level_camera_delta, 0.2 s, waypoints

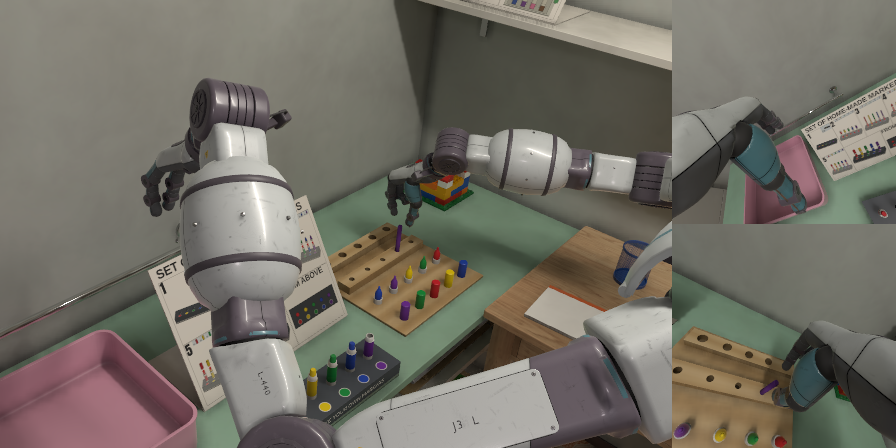R 219 907 1479, 1 100 -1, -58 1 82, 22, tips 21 29 153, 22 87 155, 9 54 93. L -191 585 908, 0 100 0, 77 0 -64, 119, tips 22 14 152, 30 -130 154, 6 -130 154. Base. Camera 1050, 3 54 84, 100 -6 0

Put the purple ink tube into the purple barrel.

R500506502501500500499t500501500i500500500m500500499 L500500500 B500500500
